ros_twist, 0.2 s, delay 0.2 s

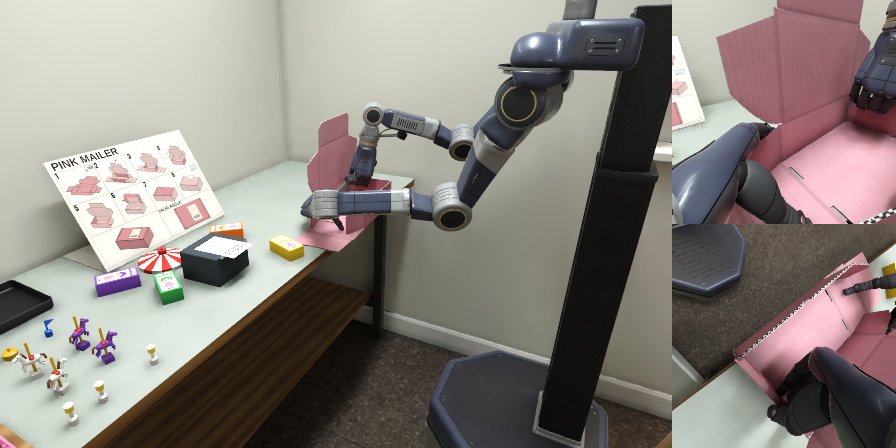R 589 -133 848, 29 -52 -80, -15 80 -58, 2, tips 17 28 125, 17 56 123, 6 33 104, -12 55 121, -28 58 109. L 601 114 811, 3 -64 -77, -92 29 -27, 96, tips 16 12 123, 20 -112 120, 4 -104 125, -12 -109 120, -28 -105 102. Base. Camera -23 1152 1324, 45 -79 -41, -87 -49 -2

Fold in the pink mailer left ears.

right_twist: {linear: {x: -0.003, y: 0.000, z: 0.000}, angular: {x: 0.29, y: 0.16, z: -0.11}}
right_gripper: {position: 0.020}
right_thumb: {thumb_x: -0.008, thumb_y: -0.012, thumb_z: -0.003}
right_index: {index_x: 0.008, index_y: 0.042, index_z: 0.008}
right_middle: {middle_x: -0.002, middle_y: 0.097, middle_z: 0.064}
right_ring: {ring_x: 0.000, ring_y: 0.028, ring_z: 0.000}
right_little: {little_x: 0.000, little_y: 0.025, little_z: 0.000}
left_twist: {linear: {x: 0.000, y: 0.000, z: 0.000}, angular: {x: 0.00, y: 0.00, z: 0.00}}
left_gripper: {position: 0.090}
left_thumb: {thumb_x: -0.003, thumb_y: -0.005, thumb_z: 0.002}
left_index: {index_x: 0.000, index_y: 0.000, index_z: 0.000}
left_middle: {middle_x: 0.000, middle_y: 0.000, middle_z: 0.000}
left_ring: {ring_x: 0.000, ring_y: 0.000, ring_z: 0.000}
left_little: {little_x: 0.000, little_y: 0.000, little_z: 0.000}
cmd_vel: {linear: {x: 0.000, y: 0.000}, angular: {z: 0.00}}
